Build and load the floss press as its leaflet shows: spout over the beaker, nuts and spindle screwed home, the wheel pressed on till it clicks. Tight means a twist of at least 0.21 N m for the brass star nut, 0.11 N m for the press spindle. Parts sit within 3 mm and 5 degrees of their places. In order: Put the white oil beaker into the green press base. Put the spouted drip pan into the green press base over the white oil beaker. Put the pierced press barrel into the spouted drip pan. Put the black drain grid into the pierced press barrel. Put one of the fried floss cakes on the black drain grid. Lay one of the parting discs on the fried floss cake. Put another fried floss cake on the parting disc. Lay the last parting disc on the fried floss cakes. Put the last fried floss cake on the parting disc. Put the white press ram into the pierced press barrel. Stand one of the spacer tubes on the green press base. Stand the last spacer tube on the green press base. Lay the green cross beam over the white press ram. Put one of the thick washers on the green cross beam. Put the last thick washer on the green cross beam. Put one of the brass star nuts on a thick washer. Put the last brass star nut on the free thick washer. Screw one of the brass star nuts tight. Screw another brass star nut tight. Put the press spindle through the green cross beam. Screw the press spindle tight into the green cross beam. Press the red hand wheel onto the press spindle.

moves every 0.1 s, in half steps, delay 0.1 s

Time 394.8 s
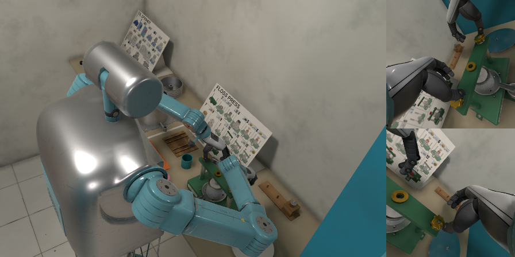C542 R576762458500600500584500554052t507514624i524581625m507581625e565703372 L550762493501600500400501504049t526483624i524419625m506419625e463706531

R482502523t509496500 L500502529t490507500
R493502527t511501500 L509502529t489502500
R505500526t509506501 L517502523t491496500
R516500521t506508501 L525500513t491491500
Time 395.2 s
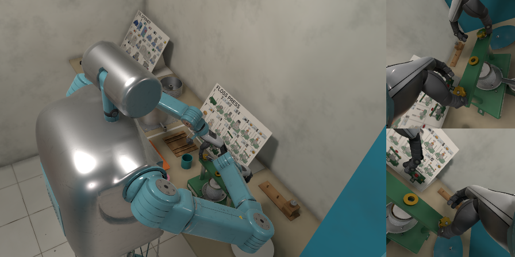C542 R573762461500600500584500554064t513502624i524581625m507581625e564704376 L549762498500600500400500503065t520499624i524419625m506419625e461705533

R523502512t502509500 L528498498t494489500
R527500501t499510500 L527498486t498488500
R526500490t496509500 L518500477t503489500
R524500480t495507500 L509500472t506491500e516500493
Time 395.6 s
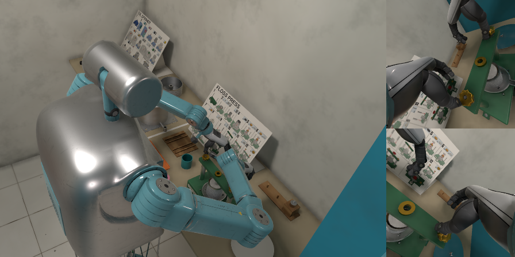C542 R576762465500600500584500554057t522509624i524581625m507581625e564704379 L554762499500600500400500503058t507492623i524419625m506419625e465705531

R516502473t493504500 L498500470t508494501
R504502470t491499500 L487502471t509499501
R490504469t490495500e505494476 L475504478t508504501
R479504477t491491500 L469504490t507507501
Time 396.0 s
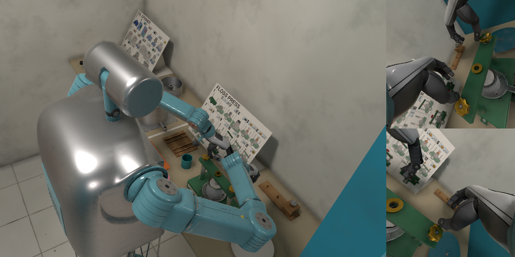C542 R580762461500600500585499553044t520522624i524581625m507581625e565703374 L555762494501600500400501504044t512478623i524419625m506419625e467705530

R472504486t494488501 L469506505t503510501
R468504497t498486501 L472506515t500512501
R468504508t503487501 L478504523t496514501
R473502519t506490500 L488504532t493512501
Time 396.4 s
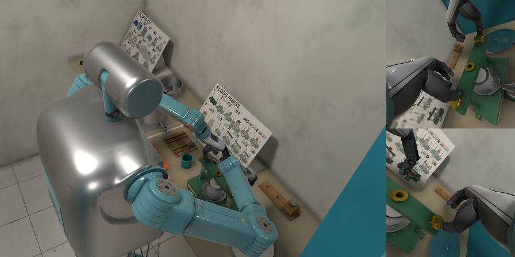C542 R576762457501600500584500554051t507516624i524581625m507581625e565703372 L550762492501600500400501504047t524481624i524419625m506419625e463706531

R473502512t509495500 L485504524t492508500
R466500489t510500501 L466502511t491502500
R471500476t506504501 L462502498t492497499
R485500481t501506500 L478500495t498495500
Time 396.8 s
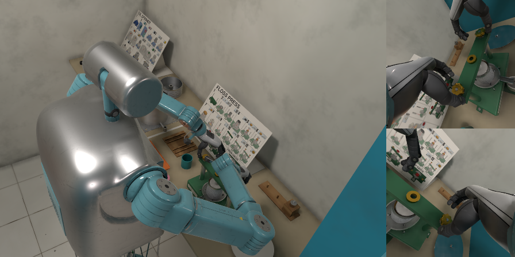C542 R570762458500600500584500554061t514506624i524581625m507581625e565705373 L546762497500600500400500503060t517494625i524419625m506419625e458706534

Lt500494500
Rt499504500
Lt501498500
Lt501499500
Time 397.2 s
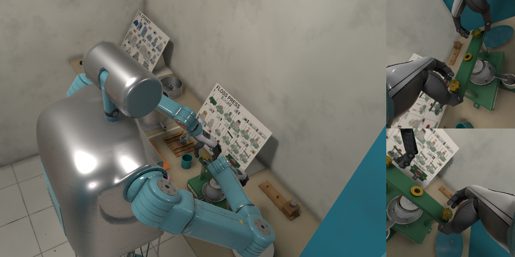C542 R568762456500600500584500554055t515511624i524581625m507581625e564705371 L543762496500600500400500503055t514489625i524419625m506419625e456706535

hold
hold
R501504502t500502500i500497500m500497500 L500502500500486500500t500497500i500503500m500503500
R501506502500496500500i500499500m500499500 L500504500500470500500t500495500i500504500m500505500
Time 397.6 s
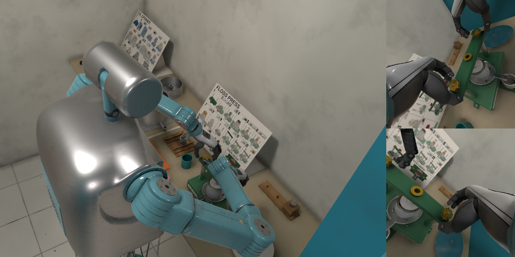C542 R568762456500600500584500554054t515513624i524581625m507581625e564705371 L543762496500600500400500503054t515488624i524419625m506419625e456706535

R500504500500474500500t500510499i500495500m500495499 L499504498500464500500t500499500i500501500m500501500
R500502500501452502500t500504500i500497500m500497500e513472470 L502502499500466500500t500493500i499503500m500503500
R500500500501440502500t500507499i500496499m500496499 L502502499500478500500t500498500i500502500m500501500
R500498500500438500500t500498500i500499500m500499500 Lt500496500i500503500m500503500
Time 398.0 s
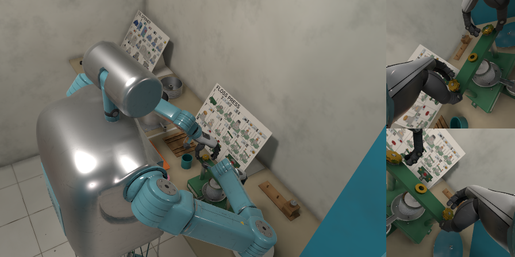C542 R568763456500600500573500568043t516519624i524577625m507577625e566703368 L543763496500600500402500480047t515484625i524422625m506422625e457710532

R500500500500438500500 Lt500501500i500501500m500501500
R500500500500438500500 Li500499500m500499500
R500500500501436502500 Li500499500m500499500
R502500499501440502500
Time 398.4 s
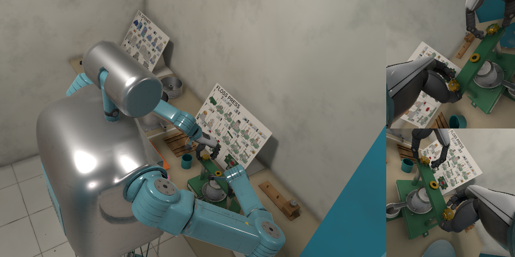C542 R568763456500600500535500594043t515518624i524576625m507576625e568696364 L543763496500600500403500477043t515482625i524424625m506424625e458710531

R503498501500464500500
hold
R498500501500498500500
hold
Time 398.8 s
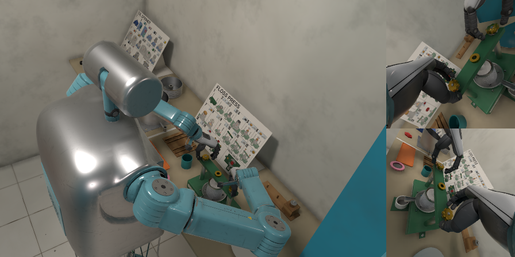C542 R568763456500600500508500600044t515517624i524576625m507576625e570691364 L543763496500600500403500477044t515483625i524424625m506424625e458710531

Rt500502500i500497500m500498500 Lt500497500i500503500m500503500
Rt500504500i500495500m500496500 Lt500494500i500505500m500505500
Rt500504500i500495500m500496500 Li500505500m500505500
Rt500504500i500495500m500496500 Lt500495500i500505500m500505500
Rt500503500i500495500m500496500 Lt500495500i500505500m500505500
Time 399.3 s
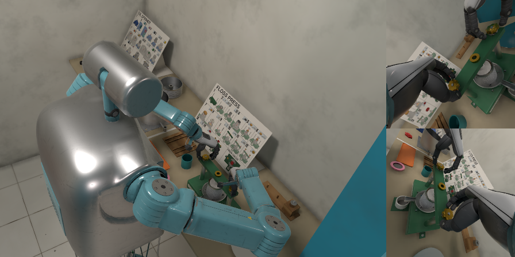C542 R568763456500600500508500600037t516520624i524572625m507573625e570691364 L543763496500600500403500477035t515478625i524428625m506428625e458710531

Rt499503500i500495500m500496500 Lt500495500i500505500m500505500
Rt499503500i500495500m500496500 Lt500500499i500505500m500505500
Rt500503500i500495500m500496500 L500500500t500501500i500505500m500505500
Rt500499500i500495500m500496500 Lt500497500i500501500m500501500
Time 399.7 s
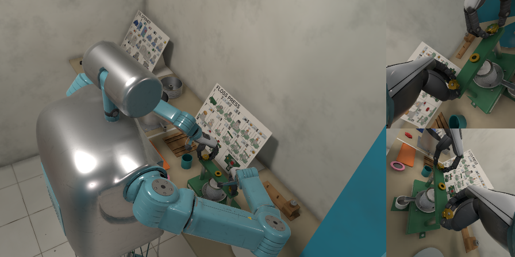C542 R568763456500600500508500600029t515523624i524566625m507568625e570691364 L543763496500600500403500477027t515475625i524433626m506433625e458710531

Ri500500499m500496500 Lt501486497i499504498m500504498
Rt500501500i500498499m500501500 Lt502475493i498509497m500508496
Rt501512498i499494499m500497499 Lt503470489i498513495m499512494
Rt502520495i498489497m499492497
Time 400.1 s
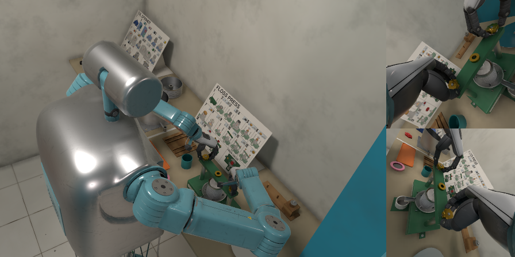C542 R568763456500600500508500600027t515523624i524564625m507566625e570691364 L543763496500600500403500477024t515473624i524435625m506435625e457710531

Rt501517496 Li498514496m499513495
R502500499500504500500t501519495i498489497m500491497 L502500499500502500500t503479494i498511498m500509497
R502500499500522500500i498489497e498506496 L502500499500522500500t503480494i498510497
R501500497500542500500t501520494 L500500500500542500500t503477492i498512496m500510496
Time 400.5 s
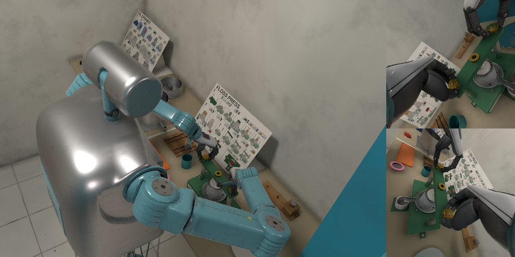C542 R568763456500600500511500599023t515525624i524563626m506564625e570691364 L543763496500600500402500479023t515473624i524434626m506435625e457710531

R502500499500552500500t502521494i498488496m499490496 L500500500500552500500t502479494i499511497m500509497
R502500499500554500500t502523493i498487495m499489495 L499500498500554500500t501480494m500508497e501462522
R502500499500556500500t503525492i498486495m499488495 L499500498500556500500
R501500497500556500500 L500500500501554502500
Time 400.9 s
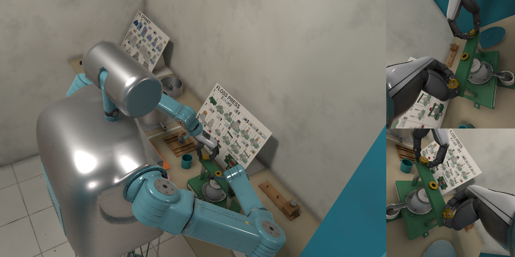C542 R568763456500600500542500591022t515526624i524562625m506565625e568696364 L543763496500600500401500512023t516473624i524434625m506435625e456704535

R501500497500554500500t503526491m499488494 L500500500501554502500
R501500497500554500500i497486495e492522530 L499500498500554500500
R499500498499554498500 L500500500498554501500
R501500497497550499500 L500500500498550501500
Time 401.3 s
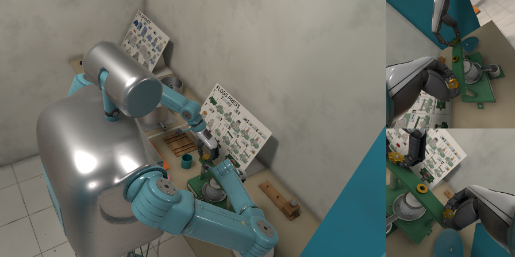C542 R568763457500600501577500563022t514527624i525562625m506565625e566703368 L543763496500600500416500554023t515473624i524434626m506435625e459698538

R501500497498532501500 L499500498500534500500
L499500498t501479493i498512496m500509496
hold
hold
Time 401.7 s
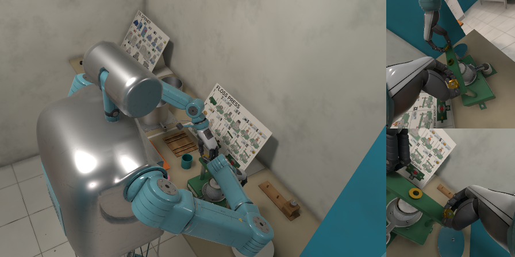C542 R568763457500600500588500548022t514527624i524562625m506565625e564706373 L543763496500600500428500569023t516473624i524434625m506435625e462697537

R500500496500518500500 L500500500500520500500m500509497
R500500496500536500500t505525492m500486495 L500500500500542500500
R500500496498544501500 L499500498500552500500t501478493m500510496
R500500496498544501500e487512539 L499500498500552500500
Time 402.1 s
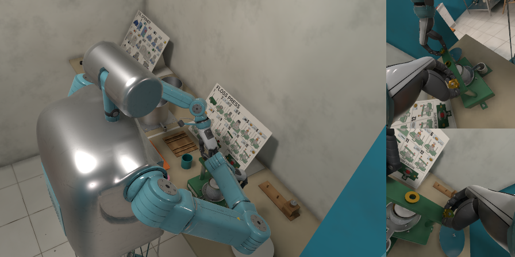C542 R568763457500600501595500532022t514527624i525562625m506565625e563708376 L543763496500600500443500582023t516472624i524434625m506435625e464698535

R498500496498544501500 L499500498500552500500
R498500496498542501500 L499498498502548499500
R498500496498526501500 L499498498502530499500
Rt508525492m499485494
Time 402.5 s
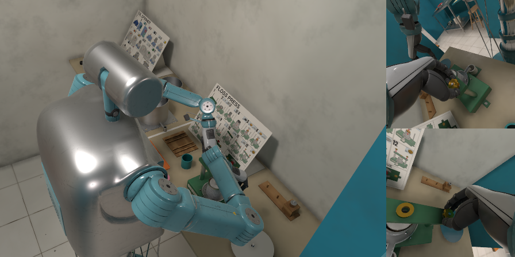C542 R569763457500600501600500505022t512527624i525561625m507566625e560711383 L543763496500600499472501596023t516472624i524434625m506435625e471699531

L499500498500502500500t500477492i498513496
Lt501474491i498515495m500512495
Lt501473490
hold
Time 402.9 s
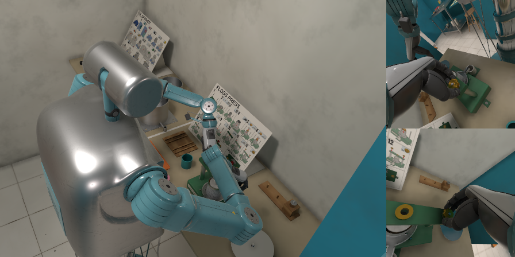C542 R569763457500600501600500501022t512527624i525561625m506565625e559711384 L543763496500600499476501597023t516472624i523434625m506435625e473699530

Rt509525491i496486494
R497500497498508501500 L497498499500510500500
R497500497498520501500 L497500499500528500500
R497500497498526501500 L500500500501540502500
R497500497499530503500 L499500498503544501500
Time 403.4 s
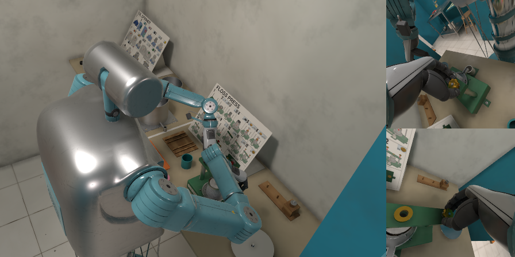C542 R569763457500600500600500495022t514527624i523562625m506565625e558712386 L543763496500600499485501599023t515472624i524434625m506435625e475699528

R497500497501524502500 L497498499502546499500
R497500497500512500500 L498498501500546500500
R497500497498504501500 L498500501500534500500
L497498499502516499500
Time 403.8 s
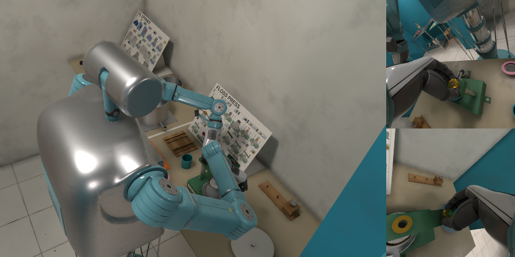C542 R569763457500600501598500479022t514527624i523562625m506565625e556713389 L543763496500600499518501598022t516472624i524434625m506435625e483698521

hold
hold
R497500497498514501500t509526492 L498500501500512500500
R497500497498524501500e492500521 L498500501500524500500
